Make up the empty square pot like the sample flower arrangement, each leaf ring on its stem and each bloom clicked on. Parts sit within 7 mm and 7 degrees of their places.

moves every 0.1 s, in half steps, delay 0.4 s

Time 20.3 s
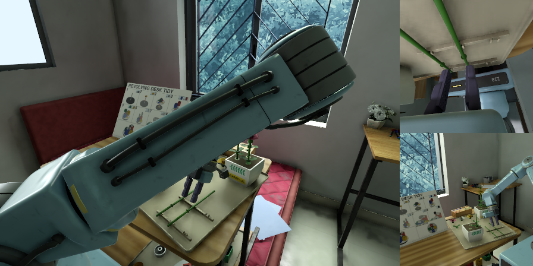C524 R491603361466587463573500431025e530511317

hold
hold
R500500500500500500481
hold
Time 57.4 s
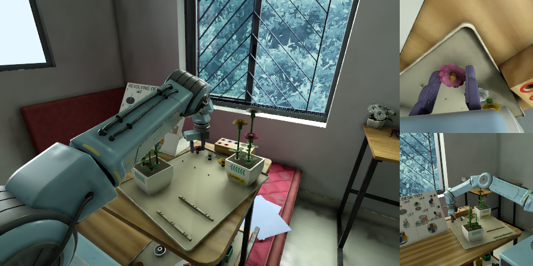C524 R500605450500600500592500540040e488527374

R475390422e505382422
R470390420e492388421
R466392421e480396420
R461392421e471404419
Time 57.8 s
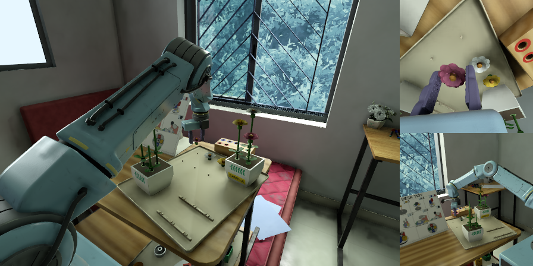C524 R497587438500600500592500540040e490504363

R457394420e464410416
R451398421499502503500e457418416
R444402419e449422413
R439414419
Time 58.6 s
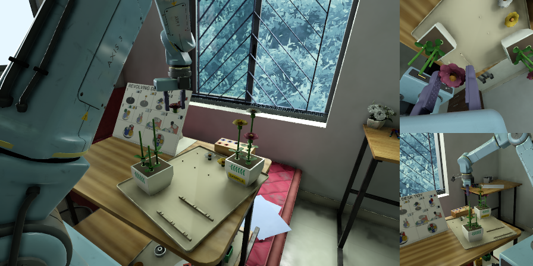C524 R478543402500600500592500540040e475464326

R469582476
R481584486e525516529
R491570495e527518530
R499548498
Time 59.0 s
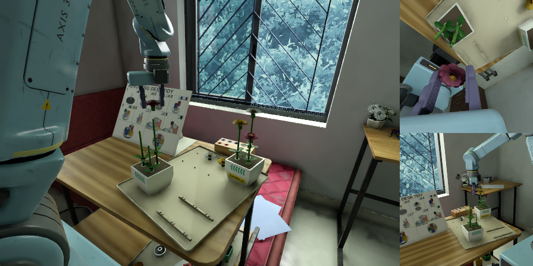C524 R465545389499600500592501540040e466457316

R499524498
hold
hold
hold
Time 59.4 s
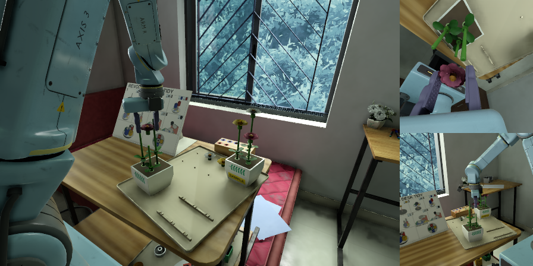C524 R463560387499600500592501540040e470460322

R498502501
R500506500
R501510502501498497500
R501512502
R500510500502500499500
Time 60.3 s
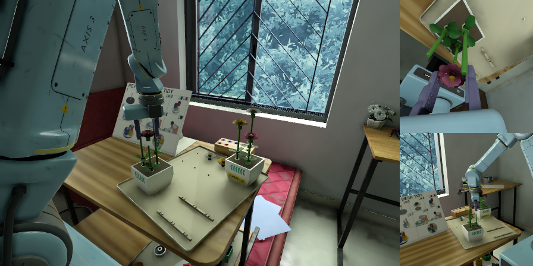C524 R463563387500600500592500540041e470461324

R500510500501498497500
R500510500
R500510500
R502512499
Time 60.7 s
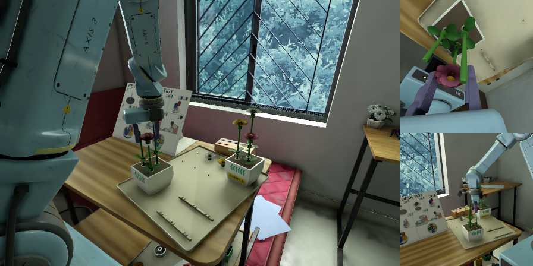C524 R463565387501600502592499540046e470462325

R500512500
R500510500
R500510500
R500508500
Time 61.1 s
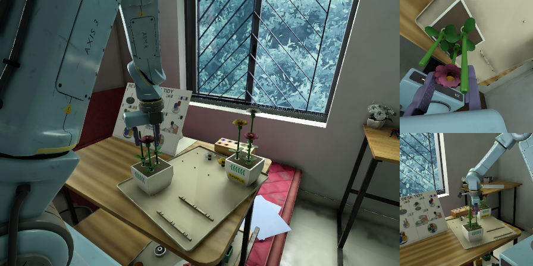C524 R463568387502600502591498541048e471462326

hold
hold
R500500500
hold
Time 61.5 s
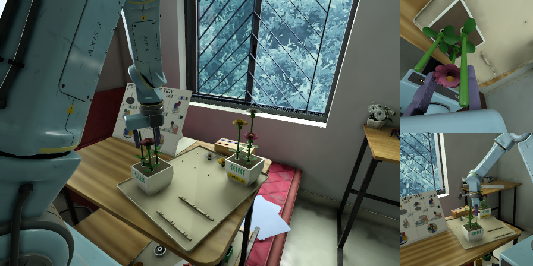C524 R463569387501600502591498541048e471463327

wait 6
R500500500500500500512
hold
hold
hold
hold
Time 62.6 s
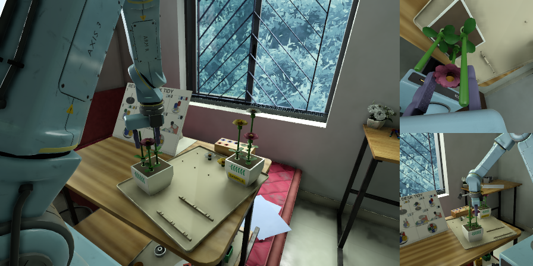C524 R463569387502600502591498541049e471463327

R503500501
R505498502
R505486502
R503472503
R507460506500496500500
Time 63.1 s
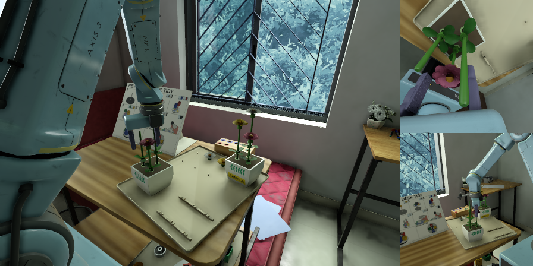C524 R463569387502600502591498541060e471463327

R518460512499492498500
R544466529496480495500
R569476548494470491500
R586498558494466491500e548536539
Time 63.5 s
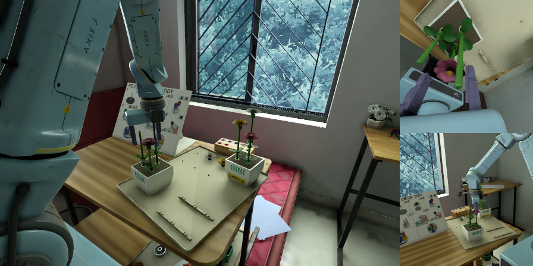C524 R465564388502600502591498542060e470461324

R592516562493466492500e559548549
R595532565493470492500e556558557
R591544565493472494500e550564560
R585554560493472494500e548568560
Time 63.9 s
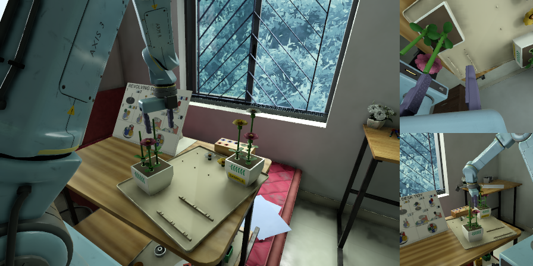C524 R475558396506600500582496556060e473463326

R584562559495472493500e544572560
R578570555495474493500e539578558
R575578552493474494500e535586559
R570584549493474494500e530590557
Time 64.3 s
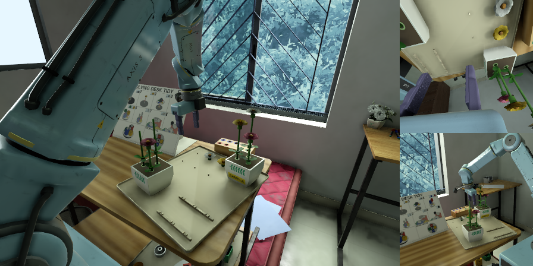C524 R496566410510599496567496574060e485475338

R561584544493474494500e524590553
R549578536494478496500
R537568526497484497500
R519552516498492496500
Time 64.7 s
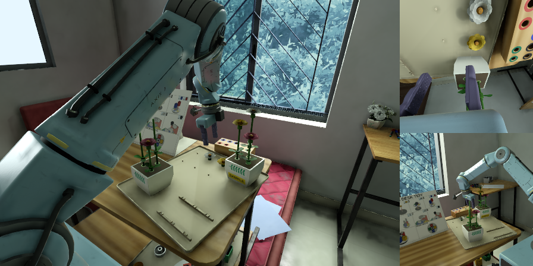C524 R513581422515599494550498586060e494493351

R508534510499496498500
R504518505
hold
hold
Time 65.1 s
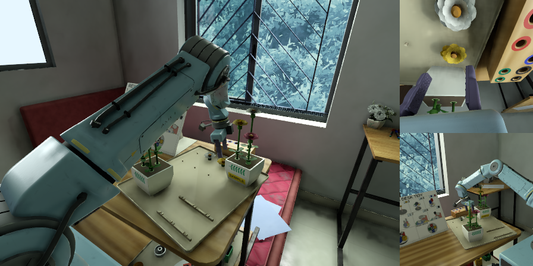C524 R523597428519598492538501593060e499510360

hold
R499510498
R497520497
R498534496
R499538498
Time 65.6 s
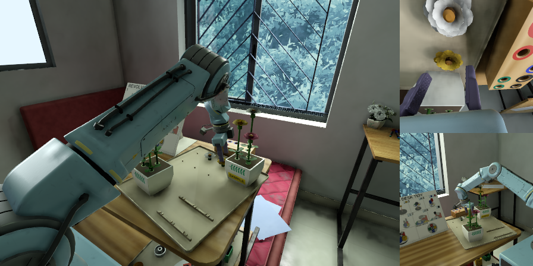C524 R524601429519598492537501593060e499514362

R498528496
R496512495
R498502494
hold
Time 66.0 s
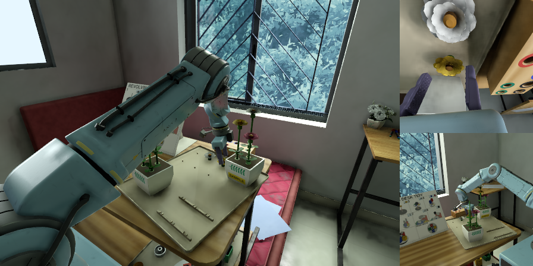C524 R524606429519598492537501593060e499518363

hold
hold
R500500500500500500478
hold
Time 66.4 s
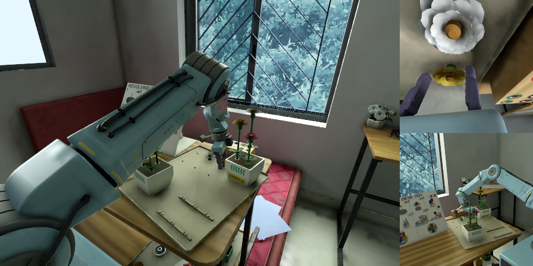C524 R523609428519598492537500593060e500518363

hold
hold
hold
R500500500
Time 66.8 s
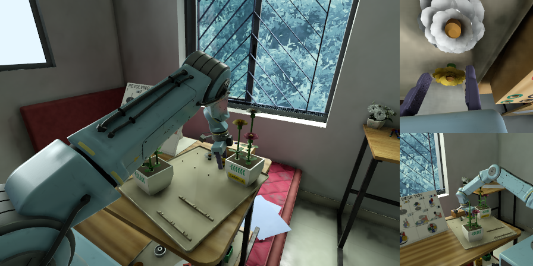C524 R523609428519598492537500593050e500518363

hold
hold
R501496502
R501480502502500499497
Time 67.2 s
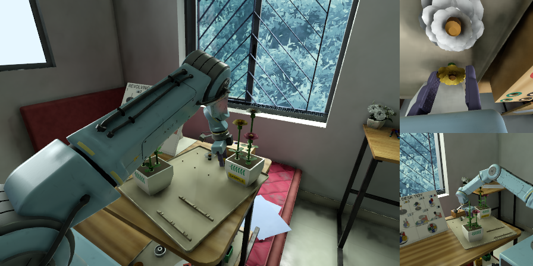C524 R523608428519598492537500593042e500517363

R493456503e498472490
R479434502500500500500e490458487
R461418499e476440484
R439402494e466426481
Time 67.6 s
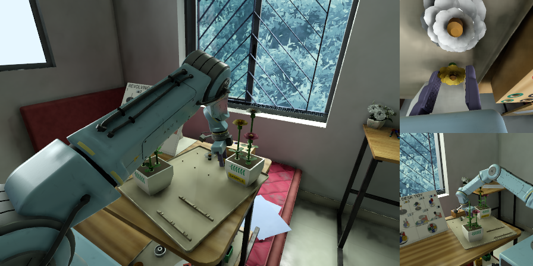C524 R523607428519598492537501593040e499516363

R427396491
R421400487
R417404482
R413404477
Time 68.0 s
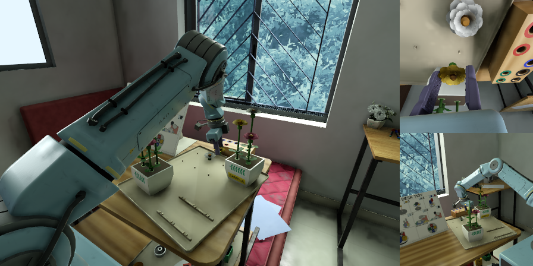C524 R514589427519598492537500593040e495503359

R411410471e453434463
R408416466498500501500e456438460
R406424460
R399432454
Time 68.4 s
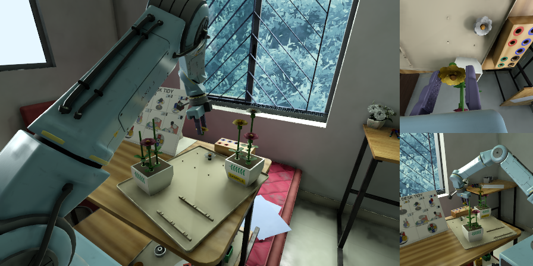C524 R496567423520598492536500593040e484486352

R398446444
R399464437
R411492439e466466460
R433522447498500501500
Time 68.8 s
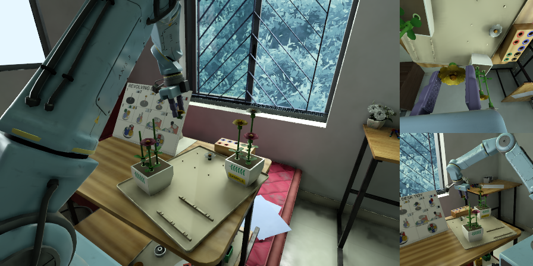C524 R475551414520598492536501593040e473472343

R459540463
R477540481
R493528494
R500512500
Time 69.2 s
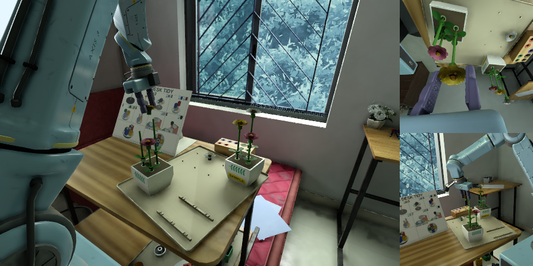C524 R458547402520598491536501593040e466465335

hold
hold
hold
R492498490507498497500
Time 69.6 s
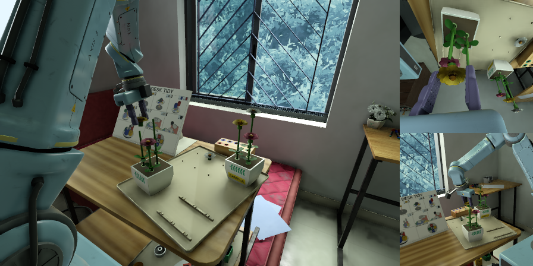C524 R454554398520598491536502593042e464465335

R483496479515498494500
R479494476515500494500
R487496484511500495500
R493498492507500497500
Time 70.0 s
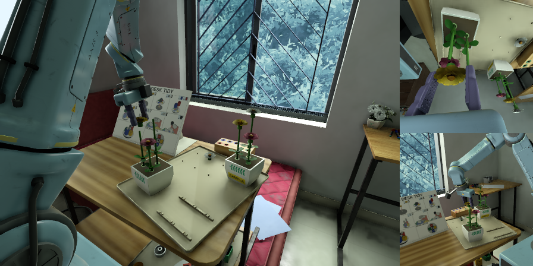C524 R453554398520598491536501593046e464465335

hold
R500500500
hold
hold
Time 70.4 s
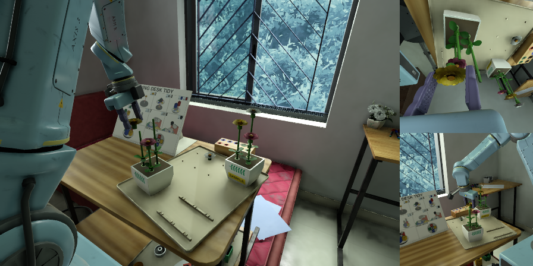C524 R450553394524597502535490593047e459460328

R503502503
R506504509
R506504510500498500500
R507502508
R507502508
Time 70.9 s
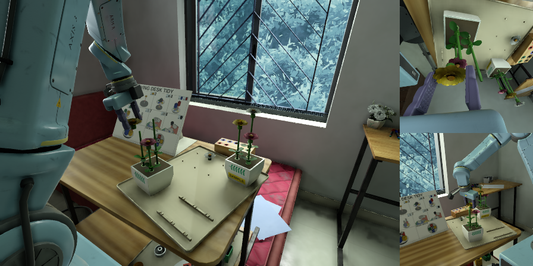C524 R450553394524597502536489593047e459460328

R508504510
R506504510
R505504507500498500500
R503506503
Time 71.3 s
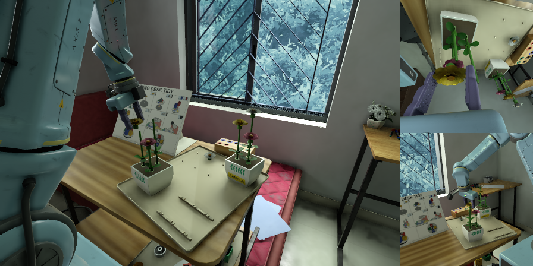C524 R451554396524597502535489593047e460461330

R500510500
R500510500
R500510500
R500512500
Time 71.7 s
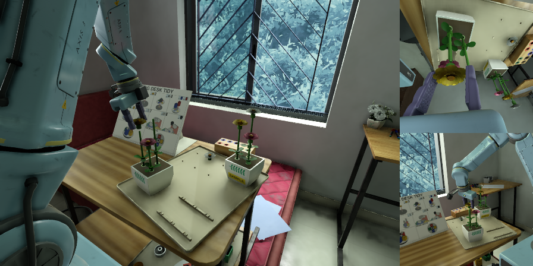C524 R453555398524597502534489593047e461462331

R500512500
R500510500
R500510500
R500510500
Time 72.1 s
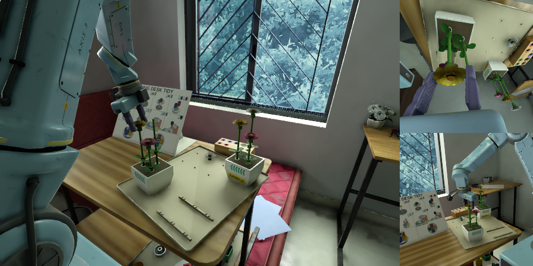C524 R453557398524597502534489593047e462463332

R500510500
hold
hold
R500500500
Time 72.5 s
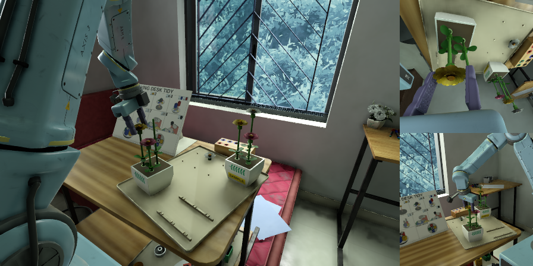C524 R453559398524597502534489594047e462463333

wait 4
R500500500
hold
hold
hold
R500500500500500500512
hold
hold
hold
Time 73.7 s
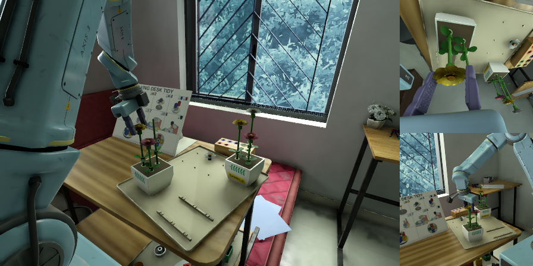C524 R453559398524597502534489593047e462463333

R501500502
R502500504
R502496504
R497482503
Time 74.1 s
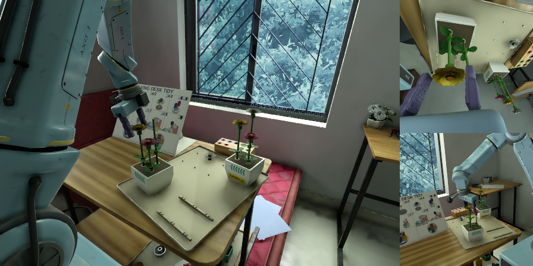C524 R452559398524597502534489593060e462463333

R497466503
R504454505
R527452513
R565454528
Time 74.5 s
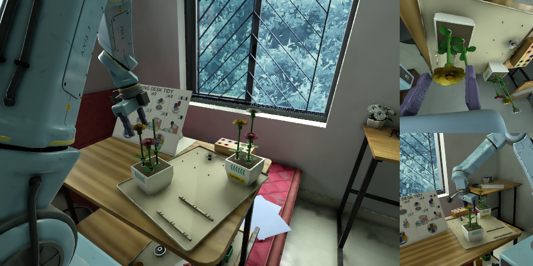C524 R452558399524597502534489593060e461463333

R598468540498504501500
R613496549496508502500
R611524556496510502500e562548551
R604548559497510503500
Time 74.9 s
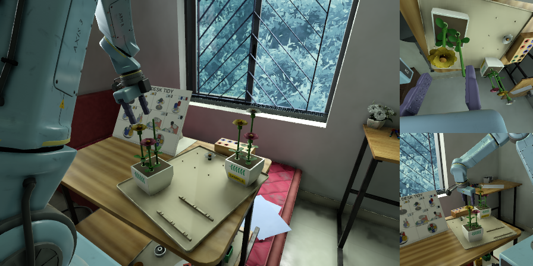C524 R459547402524597502534489594060e462462330

R596566560497510503500
R586580562496510502500
R575590562496510502500
R565596560496510502500
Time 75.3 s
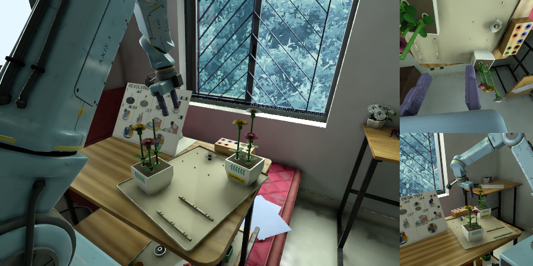C524 R483551414522598498540493591060e474471339

R557602557496510502500e535602570
R551608557496508502500e529610566
R543606552498508501500e518610560
R531598544497506499500e508604551
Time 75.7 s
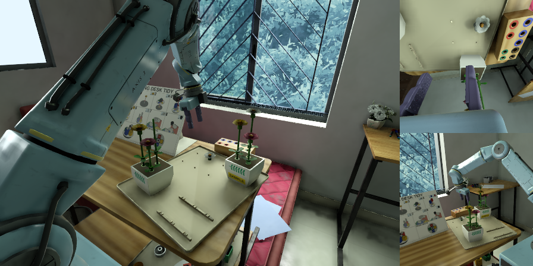C524 R499567426519598494547497588060e482485352

R522580532497504499500
R511558521500502500500
R504534509
R502516504
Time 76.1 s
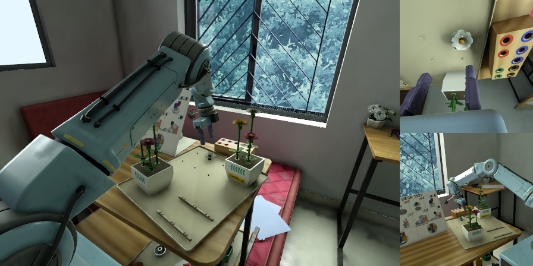C524 R510592438518598489553500585060e488514369

R501504502
hold
hold
R497508499
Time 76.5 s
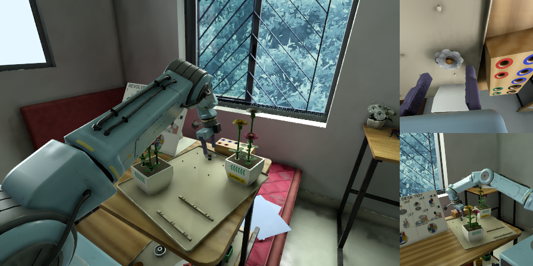C524 R512601441517598488554501584060e488522372

R496520495
R498534494
R499538498
R497528497
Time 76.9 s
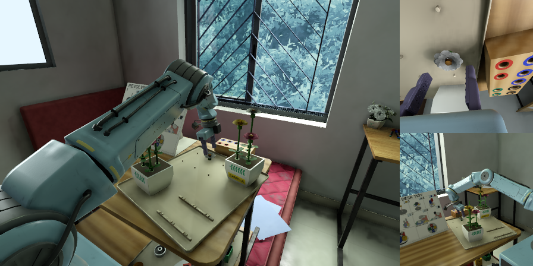C524 R512601441517598489554500584060e488522372

R496512495
R498502494
hold
hold
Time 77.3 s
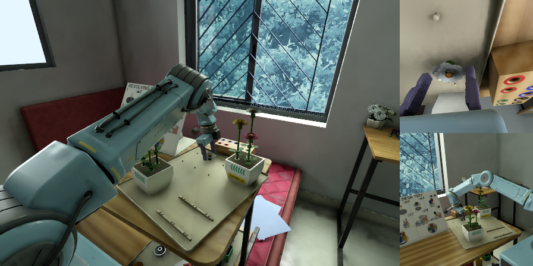C524 R511608440517598488554500584060e489525373

hold
hold
R500500500500500500479
hold
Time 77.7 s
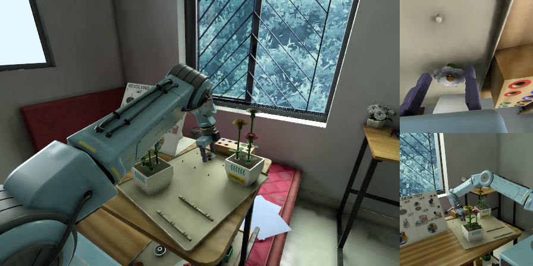C524 R511608440518598489554500584060e489525373

hold
hold
hold
hold
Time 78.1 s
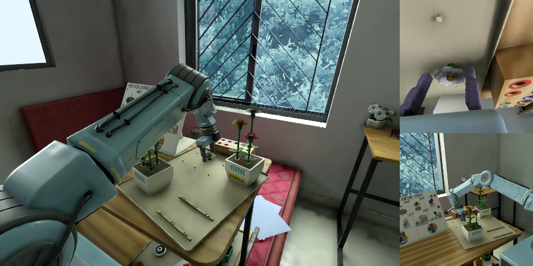C524 R511609440517598489554500584055e489525373

R501500502
R502488504
R501472502502500499497
R496450491
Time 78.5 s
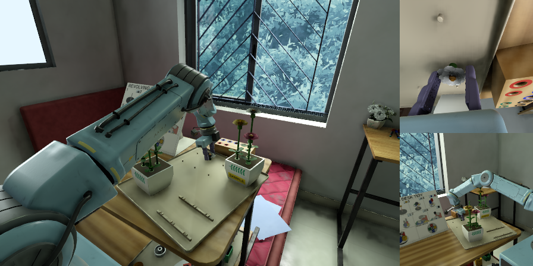C524 R511608439517598488554500584041e489525373

R489436474
R479416459e502412458
R468404448e498400447
R461398440e489394440
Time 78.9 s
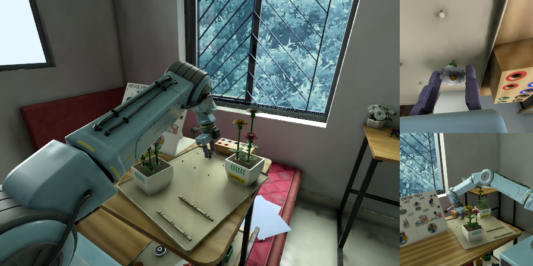C524 R511605439518598489554500584040e489523372

R454396439
R449400439
R443406439
R435408440
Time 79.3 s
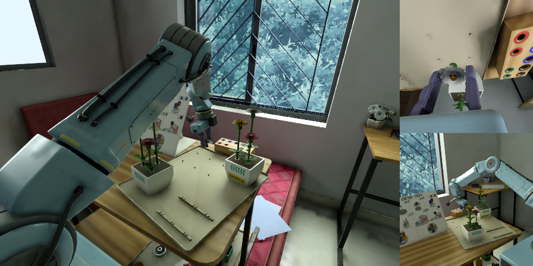C524 R504583428518598489554499584040e488499360

R427410441e458426435
R419420444499502503500
R415428446
R417446456
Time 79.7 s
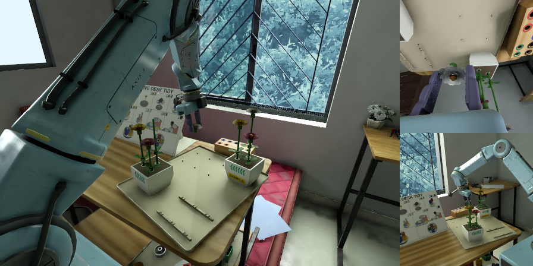C524 R492562414518598489554499584040e480478346

R424464468500500500500
R442484480
R461498488
R481504495
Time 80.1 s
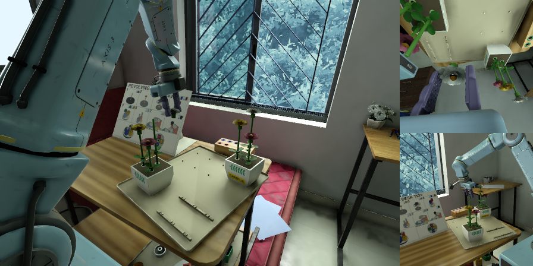C524 R474547403517598489554500584040e470466334

R493500499
hold
R500500500
hold
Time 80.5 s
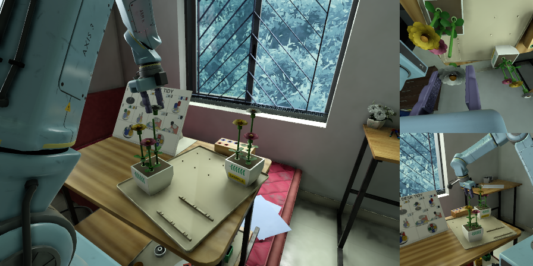C524 R465545399518598489554500584041e465463331

R497502503503500497500
R493504505507498495500
R491506506507496495500
R495508504
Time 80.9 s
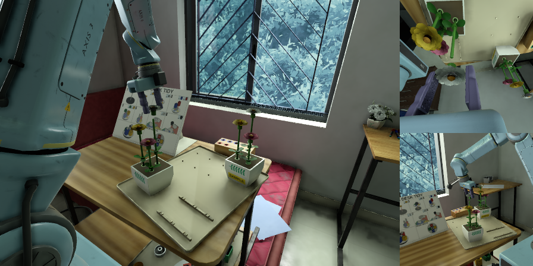C524 R465545399517598489554500584045e465463331

R499510503502498499500
R502510499
R502508499
R500510500
